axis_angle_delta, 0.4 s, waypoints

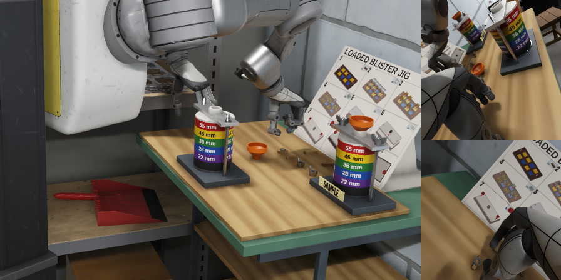R 764 35 69, 3 -1 -100, 98 -22 3, 11, tips 17 31 122, 18 70 124, 7 47 80, -11 44 71. L 635 264 84, 1 0 -100, -13 99 0, 64, tips 12 -11 134, 25 -91 136, 7 -91 135, -11 -92 131. Base. Camera -667 -1013 685, 69 63 -34, 69 -72 6

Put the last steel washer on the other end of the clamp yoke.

right position: 0.2 0.1 -1.0; rotation: 0.32 -0.94 0.12 0.6; gripper: 1.1; thumb: 0.0 0.0 0.0; index: 0.0 -0.1 0.0; middle: 0.0 0.0 0.0; ring: 0.0 0.0 0.0
left position: 0.0 0.0 0.0; gripper: 6.4; thumb: 0.0 0.0 0.0; index: 0.0 0.0 0.0; middle: 0.0 0.0 0.0; ring: 0.0 -0.1 0.0
base: 0.0 0.0 0.0
